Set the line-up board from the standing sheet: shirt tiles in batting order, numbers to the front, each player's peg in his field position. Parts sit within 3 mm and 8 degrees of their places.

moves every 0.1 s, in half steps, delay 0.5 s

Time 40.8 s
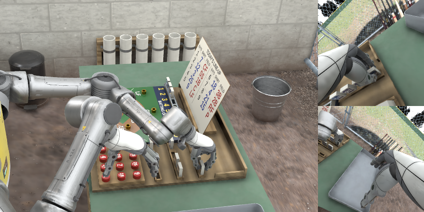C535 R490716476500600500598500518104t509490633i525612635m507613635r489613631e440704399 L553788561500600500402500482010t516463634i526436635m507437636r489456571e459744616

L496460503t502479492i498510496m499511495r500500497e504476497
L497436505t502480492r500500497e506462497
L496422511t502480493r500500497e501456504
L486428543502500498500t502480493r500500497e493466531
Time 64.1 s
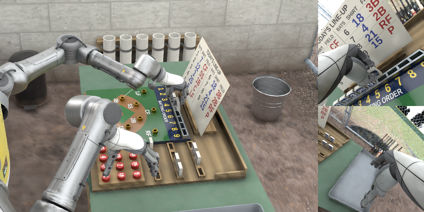C535 R490716476500600500598500518104t509490633i525612635m507613635r489613631e440704399 L533776644516598512403517483007t516462634i526439635m507439635r489453560e419735671

L498502498493500509500t502480492
L505506505489500518500t502480493
L509512509485500520500t502480493i497512495
L509518507487502518500t502480493
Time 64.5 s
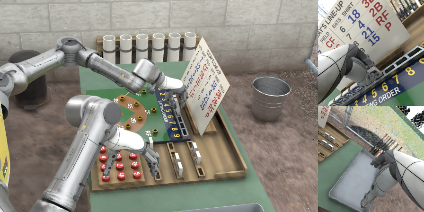C535 R490716476500600500598500518104t509490633i525612635m507613635r489613631e440704399 L533780644517598512403519484007t516462634i526439635m506439635r489453560e418737672

L505514505492500511500t502480493
L500506502t502479493
Lt502479493
Lt501479493
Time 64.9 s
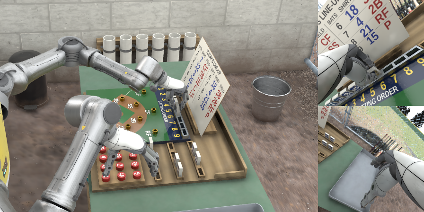C535 R490716476500600500598500518104t509490633i525612635m507613635r489613631e440704399 L534782644506600504402507483007t517462634i526439635m506439635r489453560e421736670

Lt501479493
Lt501489497i499506498m500505498
L498500500t500500499i500501500m500501500
Lt500501500i500499500m500499500
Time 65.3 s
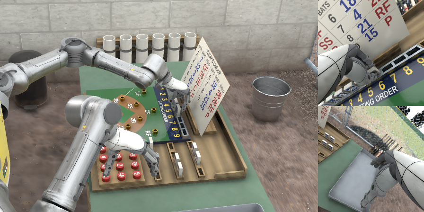C535 R490716476500600500598500518104t509490633i525612635m507613635r489613631e440704398 L534784644501600501401501483007t516462634i526440635m506439635r489453560e423736668

hold
Lt500500499i500499500m500499500
Lt500500499i500499500m500499500
Lt499504500i500494500m500494500
Lt499506501i500493500m500493500r500502505
Lt499504501
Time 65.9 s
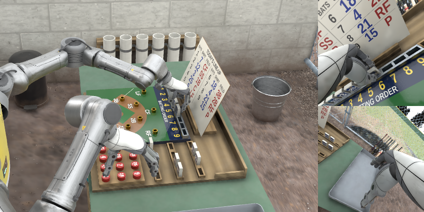C535 R490716476500600500598500518104t509490633i525612635m507613635r489613631e440704399 L535784644501600501401501483010t516465634i526438636m506438636r489453560e423736668

L498494500t500501500r500501506
L498484500t500499500r500501506
Re504504501 L498470498r500501505e504482497
L495450495m501500500r500501503e504472499
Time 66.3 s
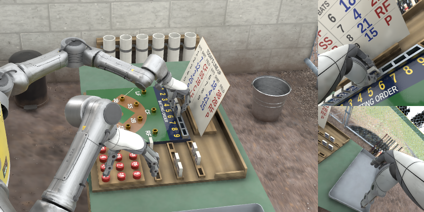C535 R490716476500600500598500518104t509490633i525612635m507613635r489613631e440704399 L535785645501600501401501483016t516467634i526434635m506434635r489453560e423736668

L491440483e504472497
L482454448r500500501e507482495
L473478417e511494492
L469494400e518504487
